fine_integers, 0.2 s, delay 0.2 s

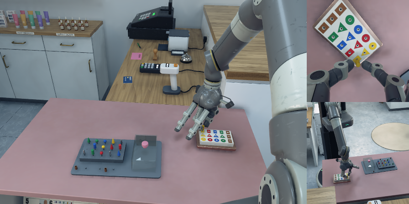R 653 -146 68, -3 6 -100, -43 90 7, 15, tips 0 -20 176, 30 121 161, 0 18 178, -30 121 161. Base. Camera -74 253 697, 81 -21 -55, -24 -97 1
65279,-14631,6821,6918,-30457,-1046,1501,0,-2012,17608,3034,12073,16059,0,1820,17834,-3034,12073,16059,0,0,0

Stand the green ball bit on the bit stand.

65475,-11580,10857,7064,-30516,-982,1494,0,-1953,17593,3034,12510,15641,0,1835,17829,-3034,12511,15640,-1,0,0
